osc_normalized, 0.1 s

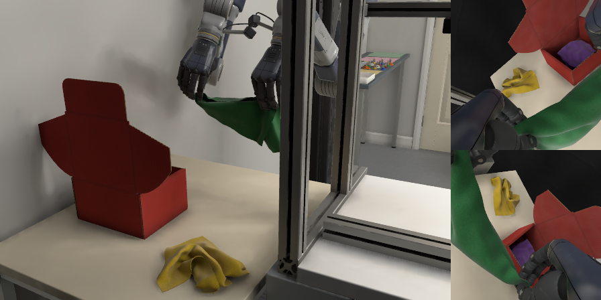R 474 -107 280, -10 -29 -95, 95 25 -18, 1, tips 15 42 122, 21 56 124, 4 59 124, -12 55 122, -28 57 109. L 477 91 278, -20 -6 -98, -97 13 19, 0, tips 15 -38 126, 22 -52 126, 3 -49 126, -13 -47 121, -28 -49 110. Base. Camera 1452 559 549, -81 -49 -34, -51 86 -3

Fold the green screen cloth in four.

[0.038, -0.002, 0.000, -0.014, 0.063, 0.000, 1.00, 0.000, 0.000, 0.000, 0.000, 0.000, 0.000, 0.000, 0.000, 0.000, 0.000, 0.000, 0.000, 0.000, 0.000, 0.000, 0.039, 0.000, 0.001, 0.005, 0.057, -0.001, 1.00, 0.000, 0.000, 0.000, 0.000, 0.000, 0.000, 0.000, 0.000, 0.000, 0.000, 0.000, 0.000, 0.000, 0.000, 0.000, 0.000, 0.000, 0.000]
